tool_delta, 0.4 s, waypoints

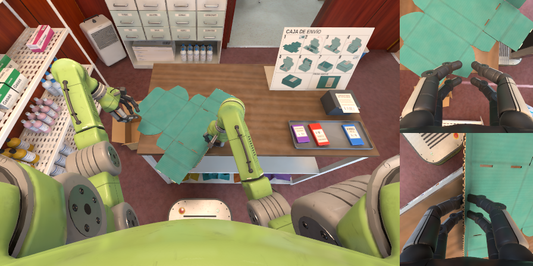R 61 685 314, -15 99 8, -85 -17 50, 0, tips 19 -5 145, 18 7 146, -18 6 145, -18 -7 146. L -286 604 398, 44 90 0, 1 0 -100, 16, tips 18 16 146, 18 -16 147, -18 -16 147, -18 16 147. Base. Head 0 63. Camera 737, 0 89 45, 100 0 0

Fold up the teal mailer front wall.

R462498499500507463500t500520488i500471482m500471481r500529482 L500500500500500500501t500500500i500500500m500500500r500500500 B500500500
